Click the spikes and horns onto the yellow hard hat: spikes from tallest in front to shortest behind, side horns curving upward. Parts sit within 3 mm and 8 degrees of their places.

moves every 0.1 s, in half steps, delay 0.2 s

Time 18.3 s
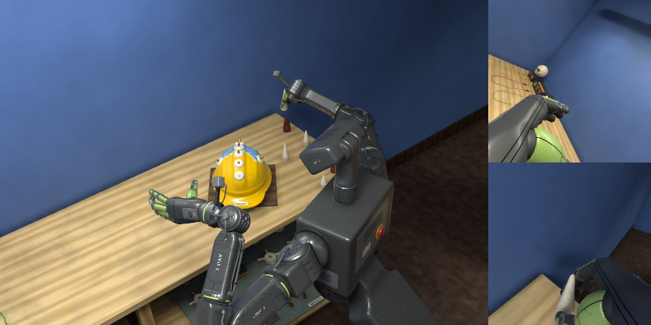C537 R519813754456584532558500581020t516528624i523562625m506564625r490542556l478542551e581788666 L426736537470515594595503530096t515512623i521394624m504394625r487393622l472396602e448781446

B503529471
B501516483
hold
hold
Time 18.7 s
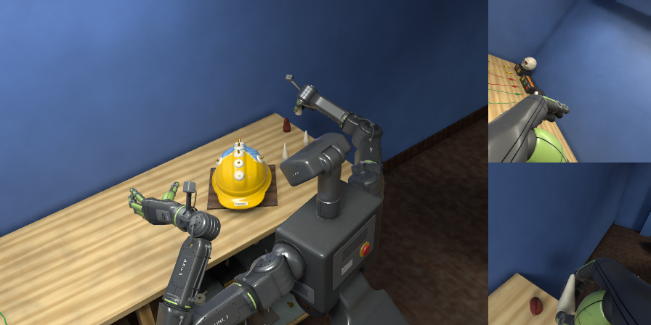C537 R529813745460584536566500575020t515528624i523562625m506564625r490543556l478542551e583788652 L415736538479515597598503521096t515512623i521394624m504394625r487393622l472396602e429781447

hold
hold
hold
hold
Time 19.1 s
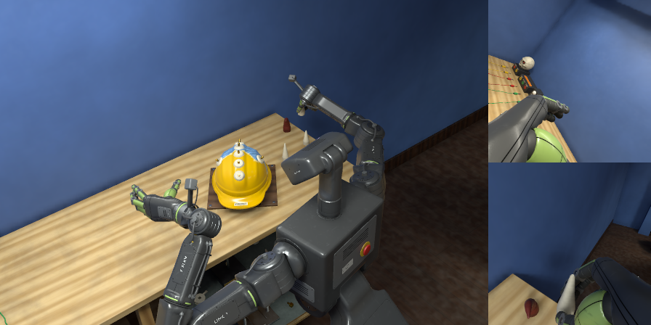C537 R531814747459584536566500575020t515528624i523562625m506564625r490543556l478542551e584788653 L418736540479515597598504521096t515512623i521394624m504394625r487393622l472396602e430781446

hold
hold
hold
R495494489502496499500
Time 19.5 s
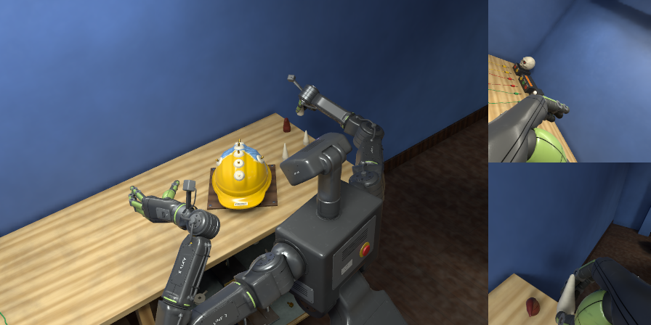C537 R530813746459584536566500575020t515528624i523562625m506564625r490543556l478542551e583788653 L417736539479515597598503521096t515512623i521394624m504394625r487393622l472396602e430781446

R487490477503490497500
R481488463506484493500
R472484449508480490500
R464480437509474487500
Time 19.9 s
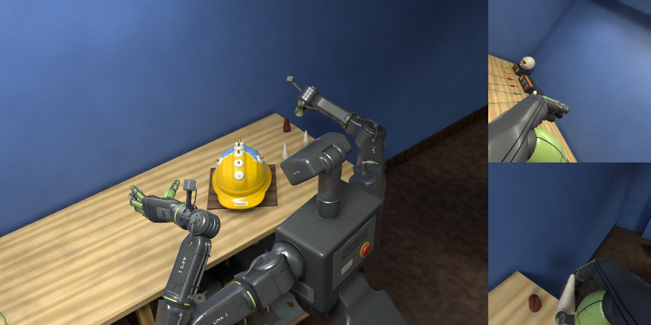C537 R528812742459584535560496580020t515528624i523562625m506564625r490543556l478542551e587788652 L417736540479515597598504521096t515512623i521394624m504394625r487393622l472396602e430781446

R461478430511468486500
R459478424511466486500
R456478423510468484500
R457478425510468484500i500496499m500491496
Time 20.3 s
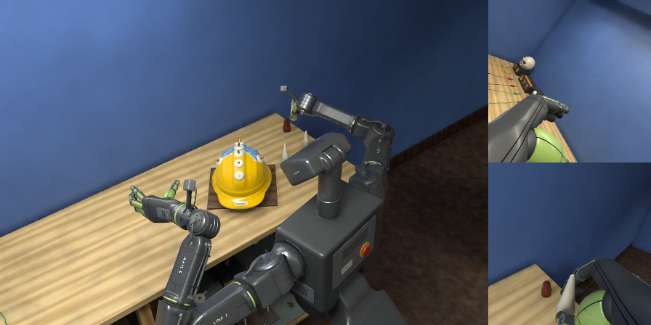C537 R519808727460586533540484590020t515528624i523562625m506564625r490543556l478542551e594787650 L417736539479515597598504521096t515512623i521394624m504394625r487393622l472396602e430781446

R457482425511466486500
R457486425511466486500
R456490423510468484500
R456492423509468485500
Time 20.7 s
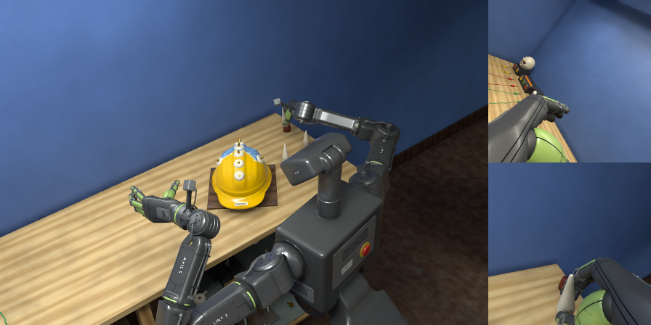C537 R511805712462587531518474595020t515528625i524561625m506564625r490543556l478542551e596787649 L417736539479515597598504521096t515512623i521394624m504394625r487393622l472396602e430781446

R454496424509466485500
R454496424511466486500
R454496424511468486500
R456496423511468486500
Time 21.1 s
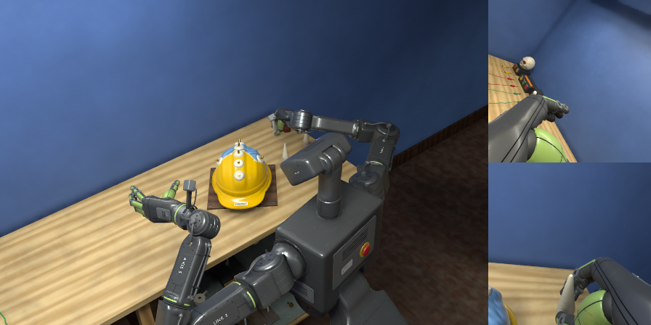C537 R501804695465589529490465593020t515528625i524561625m506564625r490543556l478542551e596787649 L417736539479515597598504521096t515512623i521394624m504394625r487393622l472396602e430781446

R456496423511466486500
R456498423510466484500
R456498423510468484500e467496511
R456498423509468487500e465492510
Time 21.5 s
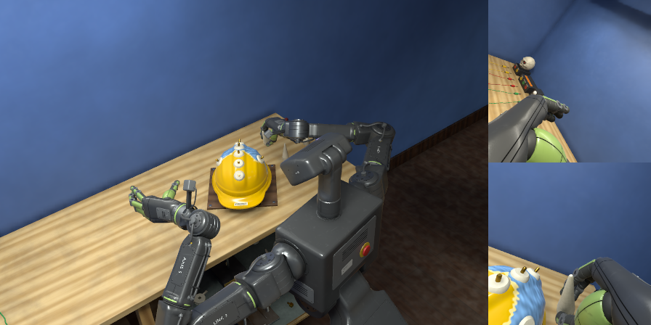C537 R490803675468590529460460582020t515528625i524561625m506564625r490543556l478542551e591787651 L417736539479515597598504521096t515512623i521394624m504394625r487393622l472396602e430781446

R456498423509468487500
R456500423510466484500
R456502423510466484500
R456504423511468486500
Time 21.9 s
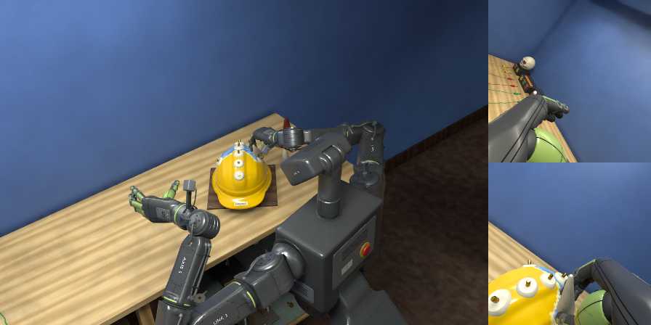C537 R481803658471591529437459566020t515528625i524561625m506564625r490543556l478542551e582786653 L417736539479515597598503521096t515512623i521394624m504394625r487393622l472396602e430781446

R458504427511468486500
R461506439509470487500
R467512452508474490500
R477516469506482493500
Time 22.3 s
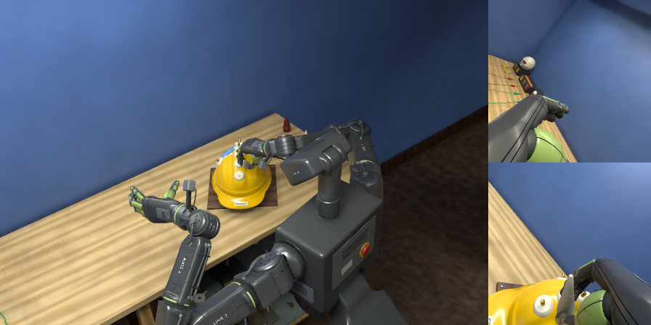C537 R471805643474592530419463545020t515528625i524561625m506564625r490543556l478542551e570786654 L417736539479515597598503521096t515512623i521394624m504394625r487393622l472396602e430781446

R484516485504488494500
R493514499501492497500
R499514507500496500500
hold
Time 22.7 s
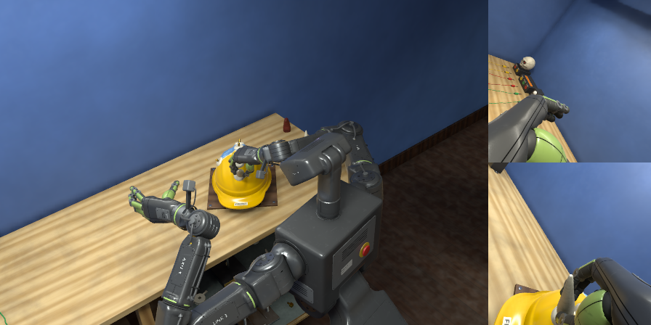C537 R467809638475592531413465535020t515528625i524561625m506564625r490543556l478542551e566786654 L417736539479515597598503521096t515512623i521394624m504394625r487393622l472396602e430781446

R502500504
hold
hold
hold
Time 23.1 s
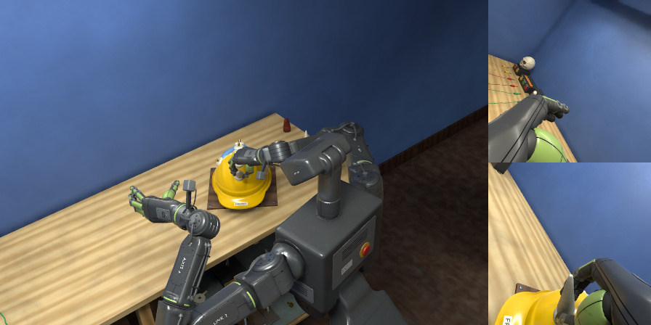C537 R467810639475592531413465534020t515528625i524561625m506564625r490543556l478542551e567787654 L417736539479515597598503521096t515512623i521394624m504394625r487393622l472396602e430781446

hold
R504498500
R505500502
hold
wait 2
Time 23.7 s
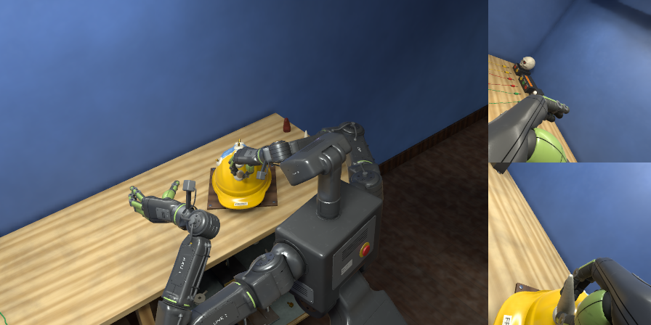C537 R467810640475592531413465534020t515528625i524561625m506564625r490543556l478542551e567787654 L417736539479515597598503521096t515512623i521394624m504394625r487393622l472396602e430781446

R500498500
R499500503497500499500
R496502506
R497504508496500502500
R499508507
R502508508
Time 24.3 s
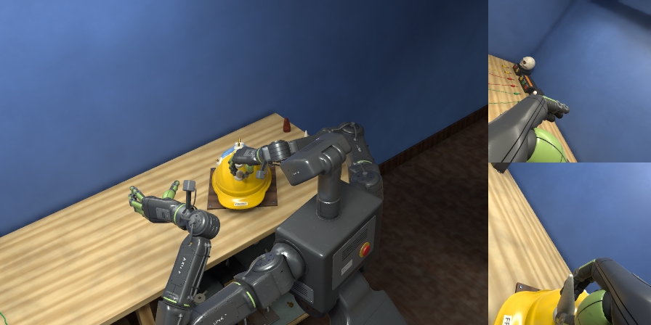C537 R466811640476592529413466535020t515528625i524561625m506564625r490543556l478542551e567788654 L417736539479515597598503521096t515512623i521394624m504394625r487393622l472396602e430781446

R502506508
R503502505
R503502503
hold
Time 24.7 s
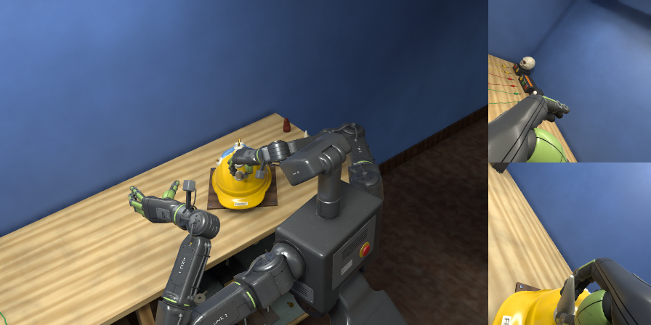C537 R466812642475593528413466535020t515528625i524561625m506564625r490543556l478542551e568788654 L417736539479515597598503521096t515512623i521394624m504394625r487393622l472396602e430781446

hold
hold
R503500501t502521493i498492497m500487494r500500501l501500501
R502502504t503534487i497486495m499481491
R503504505t504538483i497483494m499479489
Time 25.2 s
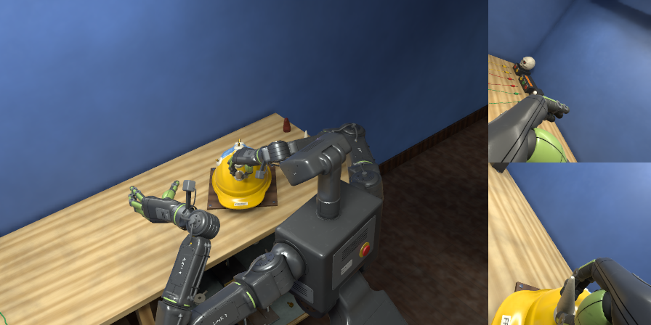C537 R466813642475593528413466535020t515528624i524561625m506564625r490543556l478542551e568789654 L417736539479515597598503521096t515512623i521394624m504394625r487393622l472396602e430781446

R503506507r500500499
R503510512i498483493m500478489l500500499
R502514514
R504518518
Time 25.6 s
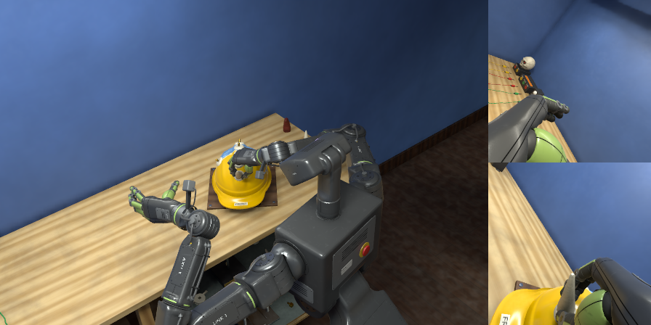C537 R466814643475593528413466535018t516530624i524561625m505564625r490543557l479542552e569789654 L417736539479515597598503521096t515512623i521394624m504394625r487393622l472396602e430781446

R504524522
R503526525t499536484
R504530527498504496500t501538482i496483493m503482492
hold
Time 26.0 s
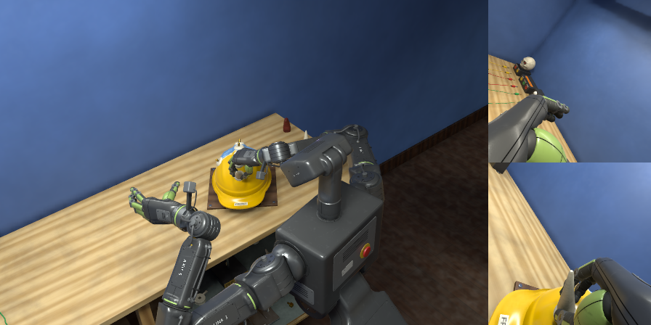C537 R466815644473592529413464533017t519530624i524561625m503562624r490543556l478542551e570790654 L417736538479515597598504521096t515512623i521394624m504394625r487393622l472396602e430781446

hold
hold
hold
R500532524
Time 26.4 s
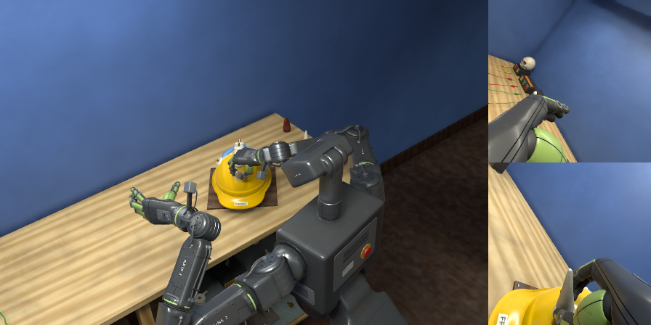C537 R466815645473592529413464534018t521530624i524562625m507563624r490543556l478542551e571790654 L417736538479515597598504521096t515512623i521394624m504394625r487393622l472396602e430781447

R501534526
hold
hold
R502516510
R504502498
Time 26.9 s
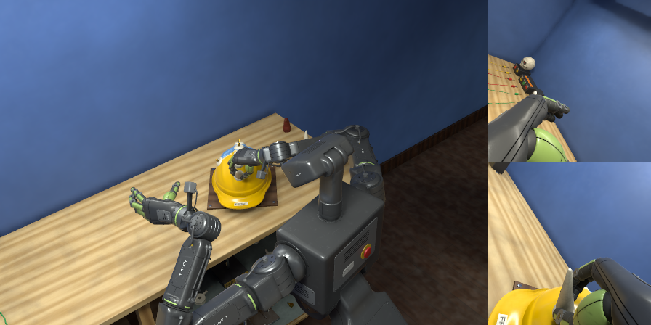C537 R466815645473592529413464534018t521530624i524562625m507563624r490543556l478542551e571790654 L417736538479515597598504521096t515512623i521394624m504394625r487393622l472396602e429781447

R501496493
R502494490
R503492492
hold
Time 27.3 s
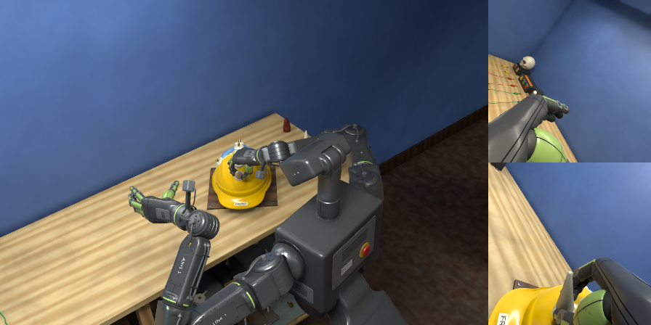C537 R466814644475593529413466536018t520530624i524562625m507563624r490543556l478542551e569789654 L416736540479515597598503521096t515512623i521394624m504394625r487393622l472396602e430781447

hold
Rt501538482i497481493
Rt501529488i498486495m498485494
Rt500510497i499495498m499495498
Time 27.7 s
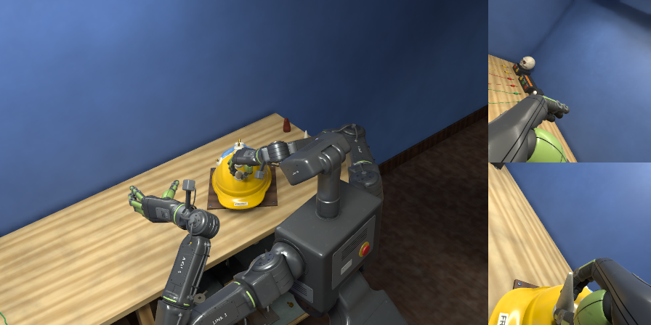C537 R466814644476593529413466536018t519530624i523562625m507563625r490543556l478542551e569789654 L416736540479515597598503521096t515512623i521394624m504394625r487393622l472396602e430781446

Rt500499500i500501500m500501500
R501494493t500497500i500503500m501503500
R501494493t500495500i500505500m501505500
Rt498487500i500513500m501512500r500500503l500499504
Rt497490500i500510500m500513500r500499504l500499503
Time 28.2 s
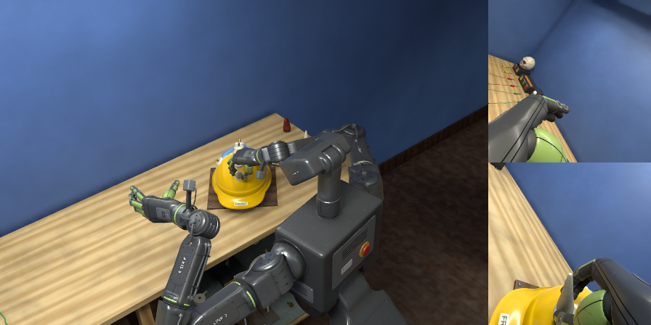C537 R466814643475593529413466536024t519527624i524565625m507567625r490543556l478542551e569789654 L417736539479515597598504521096t515512623i521394624m504394625r487393622l472396602e430781446

Rt497494500m499506500r500498507l501498506
Rm499500500l500499503
Rt498500500r500500504
Rr500500502l500500502
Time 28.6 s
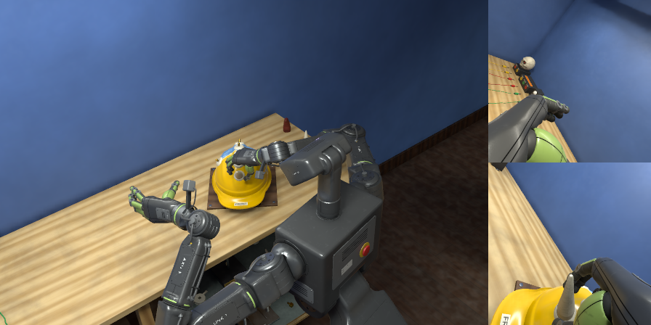C537 R466814643475593528413466536043t516518624i524575625m506577625r490541562l478539556e568789654 L417736539479515597598503521096t515512623i521394624m504394625r487393622l472396602e430781446

Rr500500502
R502496499
R504490498l501500502
R508482498r500499501
R513472500
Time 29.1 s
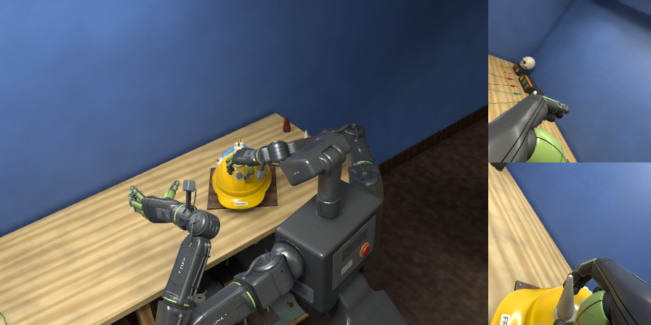C537 R466813643475593528413466536043t515518624i524575625m506576625r490541565l478539558e568789654 L417736539479515597598503521096t515512623i521394624m504394625r487393622l472396602e430781446

R518464501498502501500
R527460510496506502500
R535462523495510503500
R543470540491516504500
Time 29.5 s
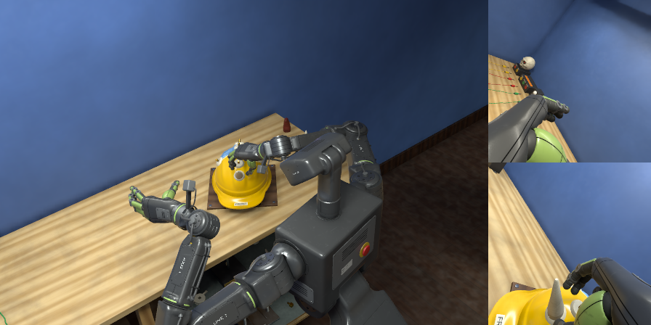C537 R470806644475593528414466538043t515518624i524575625m506576625r490540566l479539560e571785654 L417736539479515597598503521096t515512623i521394624m504394625r487393622l472396602e430781446

R547478555487522506500t500501500i500499500
R553488568485528507500m500499500
R557496575484530508500
R558500577484530508500
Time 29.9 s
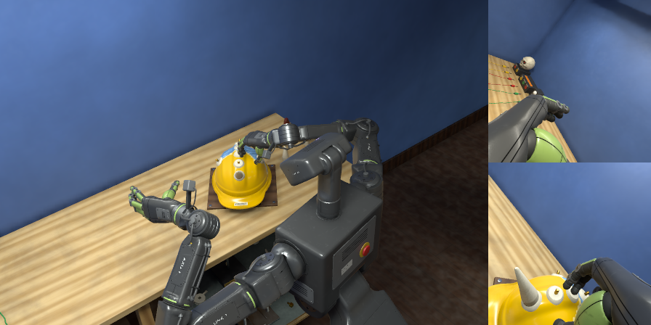C537 R480801655476594524423467554042t515518624i524575625m506575625r490540566l479539560e582784653 L417736539479515597598503521096t515512623i521394624m504394625r487393622l472396602e430781446

R556500578483530506500
R556502578483530506500
R557504575485530507500
R557506575485532507500
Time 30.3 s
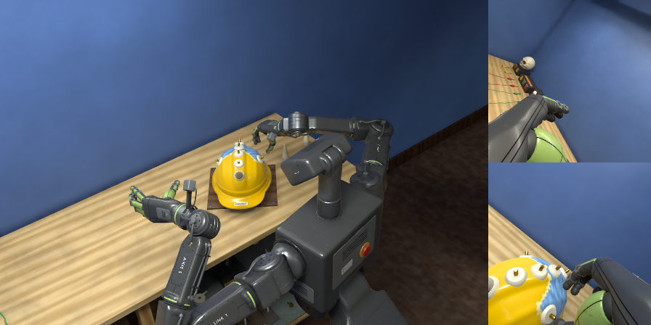C537 R492802672476596516439472574041t515518624i524574625m506575625r490540566l479539560e593784650 L417736539479515597598504521096t515512623i521394624m504394625r487393622l472396602e430781446

R557506575484532508500
R555510576484530508500
R553518572484530508500
R552530569484530508500e519494493
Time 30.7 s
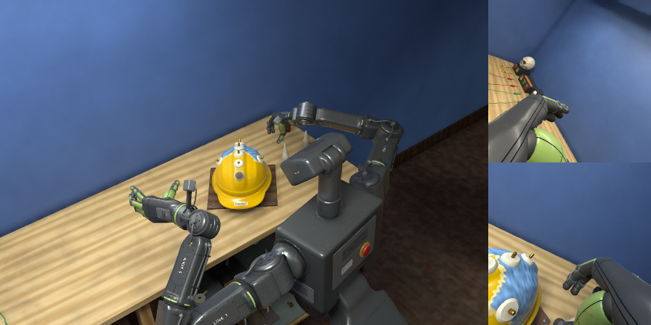C537 R504804689474596510460479589041t515518624i524574625m506575625r490540566l479539560e600784648 L417736539479515597598504521096t515512623i521394624m504394625r487393622l472396602e430781446

R548538566485530507500e513498494
R547544564485532507500
R545552559484530508500
R537554551487526506500
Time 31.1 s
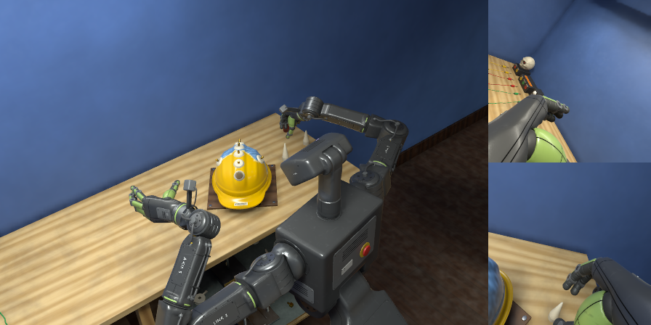C537 R515812704470595505483490598041t515518624i524574625m506575625r490540566l479539560e603784646 L417736539479515597598504521096t515512623i521394624m504394625r487393622l472396602e430781447

R529554544489522505500
R517548532491518504500
R510540522495512503500
R502528510498506501500
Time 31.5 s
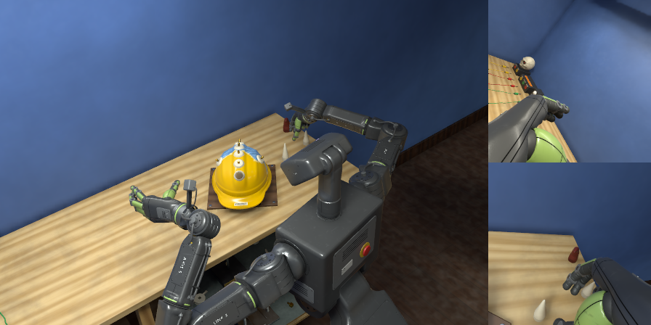C537 R521824714467594501501499600041t515518624i524574625m506575625r490540566l479539560e602786647 L417736539479515597598504521096t515512623i521394624m504394625r487393622l472396602e430781447

R497520503
hold
R499500498
hold
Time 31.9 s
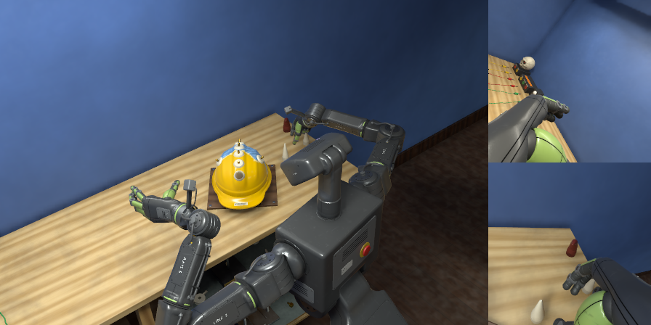C537 R521829716466594501503500600041t515518624i524574625m506575625r490540566l479539560e601788647 L417736539479515597598504521096t515512623i521394624m504394625r487393622l472396602e430781447

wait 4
R499498498
hold
hold
R496506500
R491514500
R488524499
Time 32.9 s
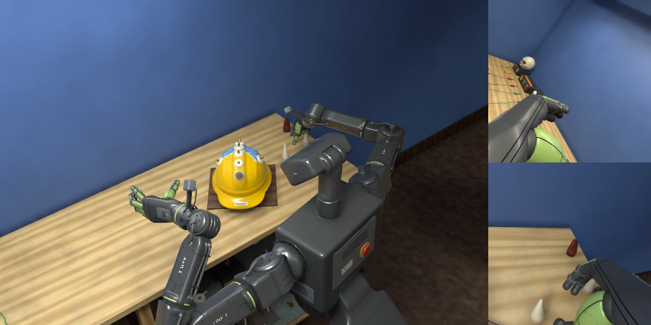C537 R520830715466594501503500600041t515518624i524574625m506575625r490540566l479539560e600788647 L417736539479515597598504521096t515512623i521394624m504394625r487393622l472396602e430781447

R484532499
R479540498
R479544497
R479542498
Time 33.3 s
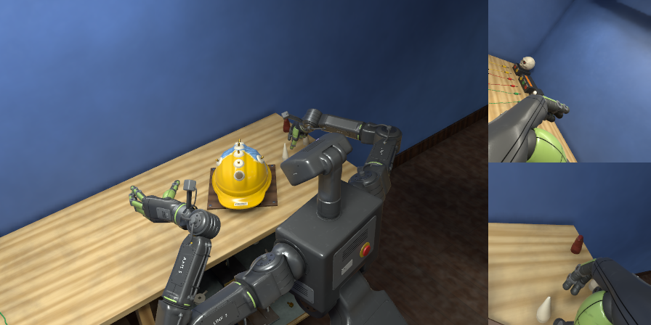C537 R517837715466594501503500600041t515518624i524574625m506575625r490540566l479539560e598790648 L417736539479515597598504521096t515512623i521394624m504394625r487393622l472396602e430781447

R480536500
R482530499
R487524500t500505500i500495500m500495500
R490514498
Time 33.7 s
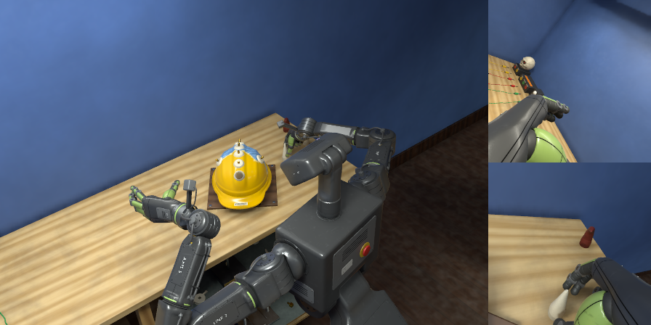C537 R513846715466594501503500600041t515518624i524574625m506575625r490540566l479539560e594794649 L417736539479515597598504521096t515512623i521394624m504394625r487393622l472396602e430781447

R495506498i500495500
Rt500504500i500495500m500495500
Rt500504500i500495500
Rt500504500i500495500m500496500
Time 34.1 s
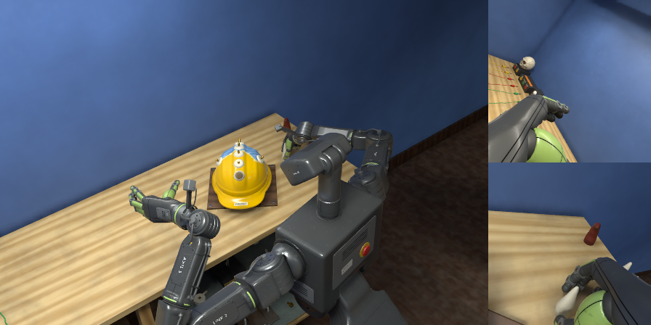C537 R511848715466594501503500600031t515523624i524569625m506569625r490540566l479539560e592795649 L417736539479515597598504521096t515512623i521394624m504394625r487393622l472396602e430781447

Rt500504500i500495500m500495500
Rt500505500i500495500
Rt500505500i500495500m500495500
Rt499500500i500495500m500501500
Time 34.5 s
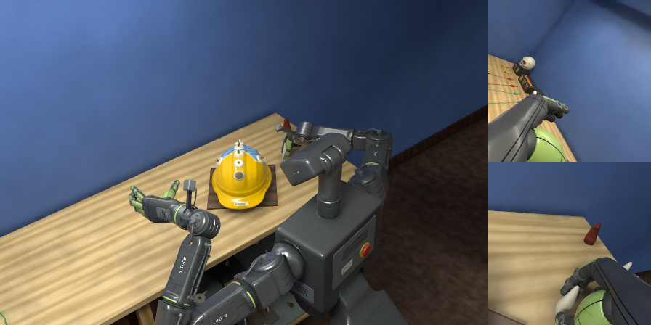C537 R511848715466594501503500600022t515527624i524563625m506564625r490540566l479539560e592795649 L417736539479515597598504521096t515512623i521394624m504394625r487393622l472396602e430781447

Rt500502500i500499500m500499500
Rt500507498i499498499m500497499r500500499l500500499
Rt501512497i499497498m500495498r500500497l500500497
Rt501510497
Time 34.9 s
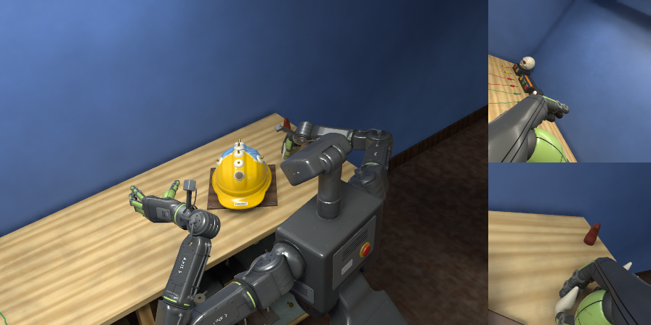C537 R511848715466594501503500600019t515528625i524560626m506564626r490540566l479539559e592795649 L417736539479515597598504521096t515512623i521394624m504394625r487393622l472396602e430781447

R500490500i499495499m500495498r500500497
R499480498t501509498r500500497l501501498
R496466495l501501498
R491454491501498497500i499495498r500500497l501501498
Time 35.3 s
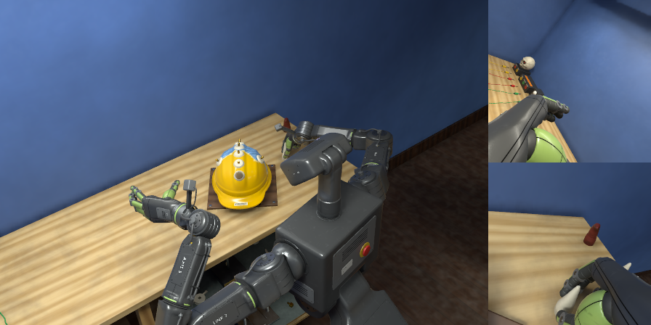C537 R511846715466594501503500600018t515529624i524560626m507563625r490540562l479540556e592794649 L417736540479515597598504521096t515512623i521394624m504394625r487393622l472396602e430781447

R482438484501494497500r500500497l500500498
R472426478501492497500t501510497l500500498
R462420469503490497500r500501497l500500498
R455420464505486496500l500501498
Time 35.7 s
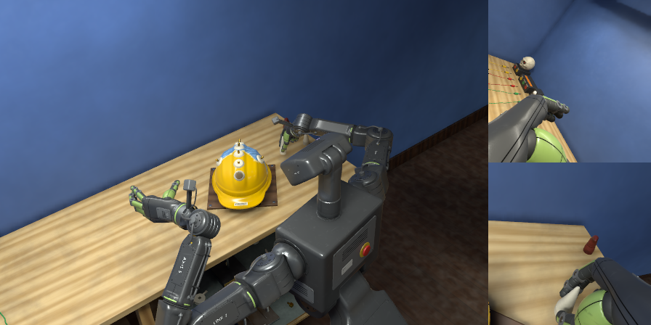C537 R508836713467595501501500600018t515529625i524560625m507563625r490540559l479540554e592792650 L417736539479515597598504521096t515512623i521394624m504394625r487393622l472396602e430781447

R451420461504484494500
R448424458504484494500
R444428451506484495500t501510498r500501499l500501499e463474510
R442436445508482494500
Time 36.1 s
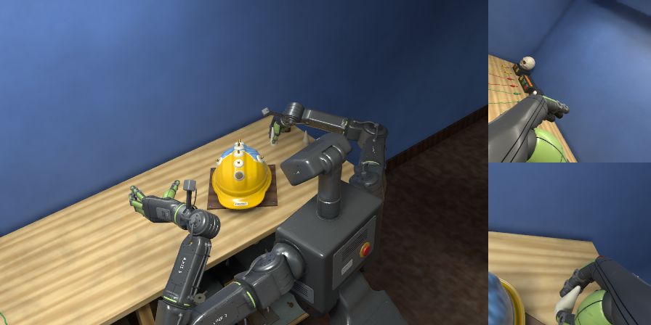C537 R497817704472596500489496599018t515529624i524560625m507563625r490541557l478541552e585787652 L417736539479515597598504521096t515512623i521394624m504394625r487393622l472396602e430781447

R441446439508482494500
R440454433511480495500t501511497m499494498r499502499
R441460426514478496500
R443466420514478496500i499495498
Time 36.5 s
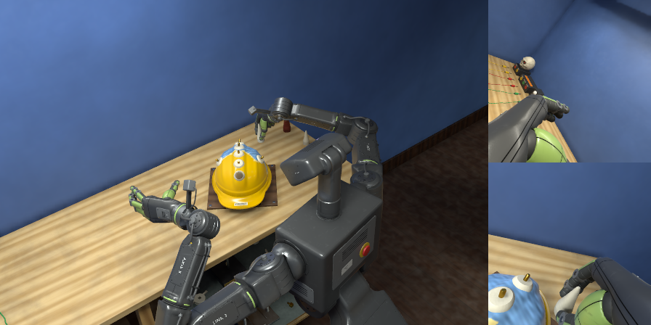C537 R485806693475597503477491597018t515529624i524560625m507563625r490542556l478542551e578783654 L417736539479515597598503521096t515512623i521394624m504394625r487393622l472396602e429781447

R449472418514480498500i499494498
R453476414515480500500t501511497
R461478410516482501500t501512497
R470482410517484503500
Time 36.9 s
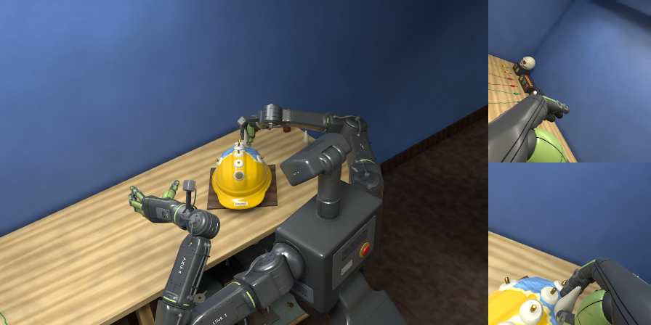C537 R472799673476596511459480589017t515529624i524560625m506563625r490543555l478542551e567780654 L417736539479515597598503521096t515512623i521394624m504394625r487393622l472396602e429781447

R480490423515486504500
R486500440512488503500
R492508459510492502500
R498514477505494502500
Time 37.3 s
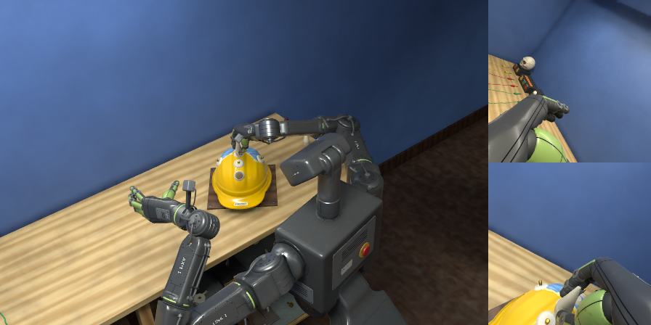C537 R466796656472594520451468581017t515529624i524560625m506563625r490543555l478542551e562779654 L417736539479515597598503521096t515512623i521394624m504394625r487393622l472396602e429781447

R501516493
R502516504
hold
hold
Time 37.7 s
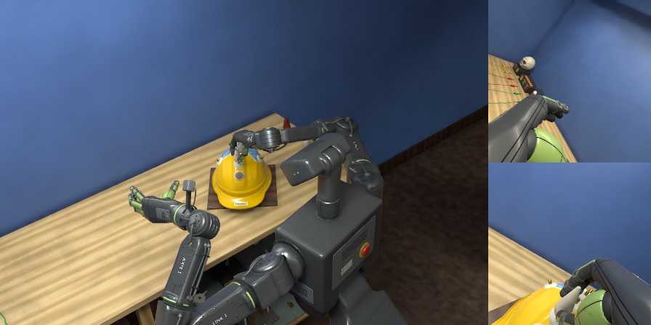C537 R465800653471593521449466579017t515529624i524560625m506563625r490543555l478542551e561781654 L417736539479515597598503521096t515512623i521394624m504394625r487393622l472396602e429781447

R503498501
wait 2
R503498501503500501500
R503500501
R503502501502502499500
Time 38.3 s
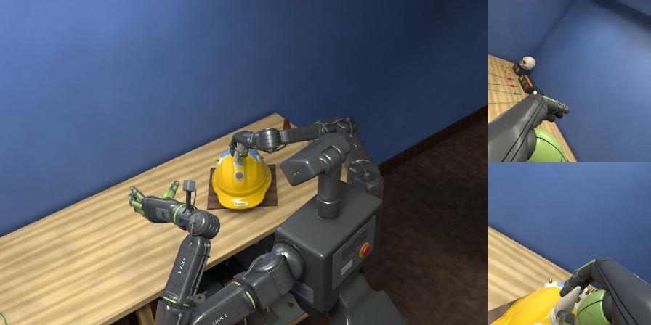C537 R465800654471593522449465579017t515529624i524560625m506563625r490543555l478542551e562781654 L417736539479515597598503521096t515512623i521394624m504394625r487393622l472396602e429781447

R503504501503502497500
R503508501505502496500
R502510504
R502510504502500499500
